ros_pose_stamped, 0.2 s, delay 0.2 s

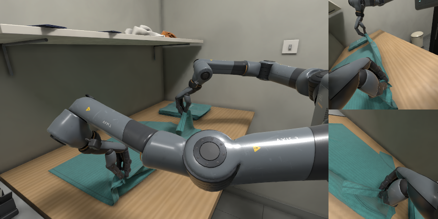R 627 -190 953, -8 0 -100, 100 -5 -8, 0, tips 17 42 121, 24 57 124, 6 56 124, -13 51 121. L 638 273 889, -21 1 -98, 5 100 -1, 0, tips 16 -42 121, 24 -56 124, 6 -57 124, -13 -51 121. Base. Camera 279 623 1251, 47 -83 -31, -87 -49 -3
right_pose: {position: {x: 0.6268, y: -0.1902, z: 0.9525}, orientation: {x: -0.723, y: -0.689, z: 0.029, w: 0.029}}
right_gripper: {position: 0.0000}
right_thumb: {thumb_x: 0.0171, thumb_y: 0.0421, thumb_z: 0.1215}
right_index: {index_x: 0.0244, index_y: 0.0569, index_z: 0.1244}
right_middle: {middle_x: 0.0056, middle_y: 0.0557, middle_z: 0.1237}
right_ring: {ring_x: -0.0129, ring_y: 0.0508, ring_z: 0.1213}
left_pose: {position: {x: 0.6384, y: 0.2734, z: 0.8891}, orientation: {x: -0.026, y: -0.994, z: 0.000, w: 0.108}}
left_gripper: {position: 0.0000}
left_thumb: {thumb_x: 0.0156, thumb_y: -0.0421, thumb_z: 0.1210}
left_index: {index_x: 0.0243, index_y: -0.0559, index_z: 0.1243}
left_middle: {middle_x: 0.0056, middle_y: -0.0566, middle_z: 0.1244}
left_ring: {ring_x: -0.0129, ring_y: -0.0505, ring_z: 0.1213}
base: {forward: 0.0000, left: 0.0000, turn_left: 0.000}

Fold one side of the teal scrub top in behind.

right_pose: {position: {x: 0.6572, y: -0.1919, z: 0.9370}, orientation: {x: -0.723, y: -0.689, z: 0.034, w: 0.038}}
right_thumb: {thumb_x: 0.0225, thumb_y: 0.0742, thumb_z: 0.1032}
right_index: {index_x: 0.0224, index_y: 0.0339, index_z: 0.1133}
right_middle: {middle_x: 0.0056, middle_y: 0.0452, middle_z: 0.1185}
right_ring: {ring_x: -0.0130, ring_y: 0.0507, ring_z: 0.1213}
left_pose: {position: {x: 0.6479, y: 0.2730, z: 0.8803}, orientation: {x: -0.026, y: -0.995, z: 0.000, w: 0.098}}
left_thumb: {thumb_x: 0.0221, thumb_y: -0.0738, thumb_z: 0.1031}
left_index: {index_x: 0.0223, index_y: -0.0338, index_z: 0.1135}
left_middle: {middle_x: 0.0056, middle_y: -0.0453, middle_z: 0.1188}
left_ring: {ring_x: -0.0130, ring_y: -0.0511, ring_z: 0.1212}
